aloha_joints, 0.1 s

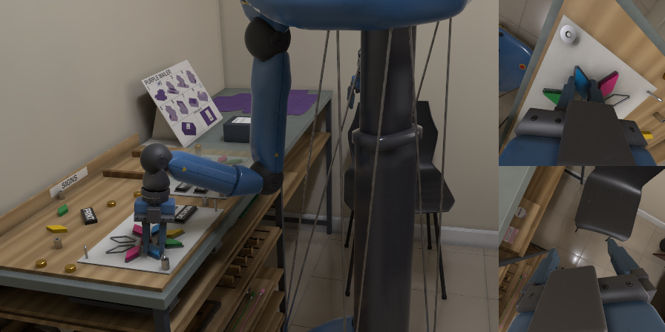R joints 35 7 128 1 -105 -20, 441 -469 971, 41 -28 -87, -29 -94 17, 94. L joints 86 -2 120 -2 -110 63, 99 571 856, -2 15 -99, 50 86 12, 27. Torso joints 658. Base. Camera -1111 1067 1533, 79 -51 -35, -56 -83 -5
[1.500, -0.033, 2.100, -0.031, -1.915, 1.108, 0.29, 0.616, 0.119, 2.240, 0.009, -1.838, -0.352, 1.00, 0.658, 0.000, 0.000, 0.000]

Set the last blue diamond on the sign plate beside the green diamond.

[1.501, -0.033, 2.099, -0.031, -1.913, 1.107, 0.45, 0.615, 0.119, 2.240, 0.008, -1.839, -0.352, 1.00, 0.658, 0.000, 0.000, 0.000]
